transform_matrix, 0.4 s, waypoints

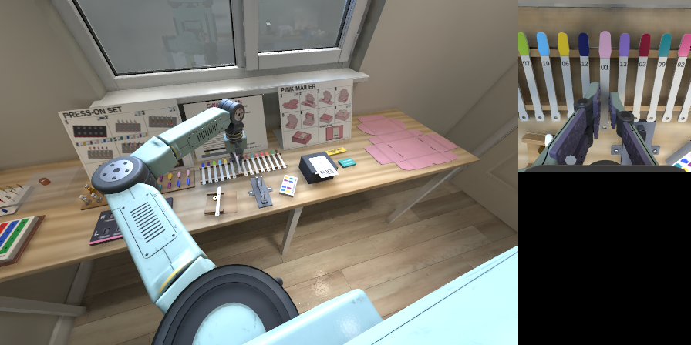R 772 -133 53, 0 0 -100, -9 -100 0, 10. Base. Camera 230 -28 589, 63 -24 -74, -35 -94 0
matrix: 0.996 -0.089 0.002 0.772 -0.089 -0.996 -0.002 -0.133 0.003 0.002 -1.000 0.053; gripper: 0.010
base: 0.000 0.000 0.000

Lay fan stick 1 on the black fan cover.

matrix: 0.996 -0.089 0.002 0.734 -0.089 -0.996 -0.002 -0.146 0.002 0.002 -1.000 0.106; gripper: 0.006
